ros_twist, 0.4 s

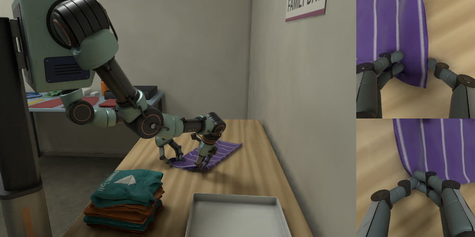R 555 -50 39, 8 43 -90, 94 28 22, 0, tips 0 -4 144, 12 5 146, -12 7 146. L 503 85 21, 25 -41 -88, -95 -29 -13, 41, tips 0 30 145, 12 -29 147, -12 -29 147. Base. Camera -111 -921 565, 52 81 -28, 84 -54 -3

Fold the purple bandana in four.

right_twist: {linear: {x: -0.004, y: 0.009, z: 0.062}, angular: {x: 0.26, y: 0.08, z: -0.06}}
right_gripper: {position: 0.000}
right_thumb: {thumb_x: 0.000, thumb_y: 0.000, thumb_z: 0.000}
right_index: {index_x: 0.000, index_y: 0.000, index_z: 0.000}
right_middle: {middle_x: 0.000, middle_y: 0.000, middle_z: 0.000}
left_twist: {linear: {x: 0.000, y: 0.000, z: 0.000}, angular: {x: 0.00, y: 0.00, z: 0.00}}
left_gripper: {position: 0.043}
left_thumb: {thumb_x: 0.000, thumb_y: 0.002, thumb_z: 0.003}
left_index: {index_x: 0.000, index_y: 0.000, index_z: 0.000}
left_middle: {middle_x: 0.000, middle_y: 0.000, middle_z: 0.000}
cmd_vel: {linear: {x: 0.000, y: 0.000}, angular: {z: 0.000}}
